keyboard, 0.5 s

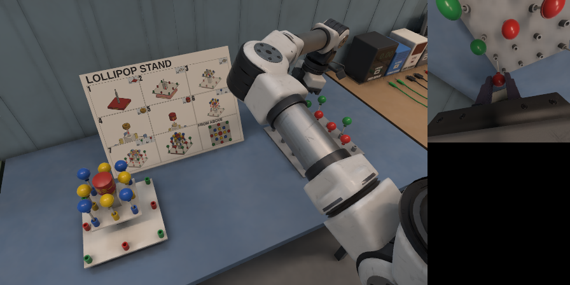R 244 528 683, -28 96 -3, 15 1 -99, 26. Base. Camera 636, -1 72 70, 100 2 0

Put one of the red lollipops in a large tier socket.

> a93 r20 s71 q2 x4
